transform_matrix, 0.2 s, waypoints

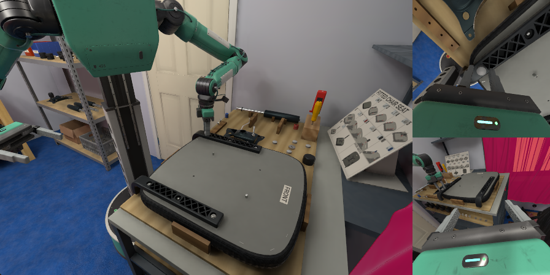R 291 -317 229, 63 73 -26, 76 -65 -1, 110. L 324 261 106, 0 0 -100, 89 -45 0, 37. Base. Camera 947 -195 523, -70 51 -51, 59 80 -1
right matrix: 0.180 0.757 0.629 0.291 0.194 -0.654 0.731 -0.317 0.964 -0.010 -0.264 0.229; gripper: 0.110
left matrix: 0.449 0.893 0.000 0.324 0.893 -0.449 -0.002 0.261 -0.002 0.001 -1.000 0.106; gripper: 0.037
base: 0.000 0.000 0.000

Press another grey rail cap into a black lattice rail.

right matrix: 0.180 0.756 0.629 0.292 0.193 -0.654 0.731 -0.317 0.964 -0.010 -0.264 0.229
left matrix: 0.449 0.894 0.001 0.324 0.894 -0.449 -0.003 0.261 -0.002 0.002 -1.000 0.108; gripper: 0.038
